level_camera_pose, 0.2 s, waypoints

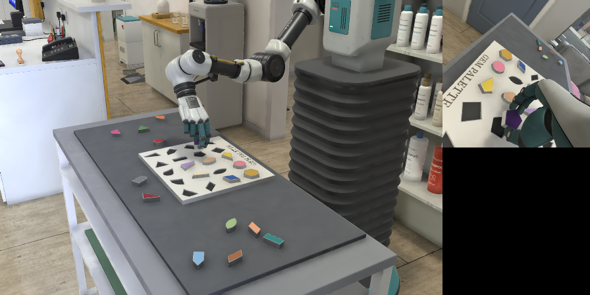R -66 557 1287, 0 100 0, 43 0 -90, 27, tips 15 26 124, 24 67 125, 6 68 125, -10 43 56, -22 42 51. Base. Camera 1426, 0 41 91, 100 0 0
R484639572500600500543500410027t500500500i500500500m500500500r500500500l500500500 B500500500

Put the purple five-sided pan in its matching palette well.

R483642573499600500540500408012t502514497i499493499m500495498l501499501
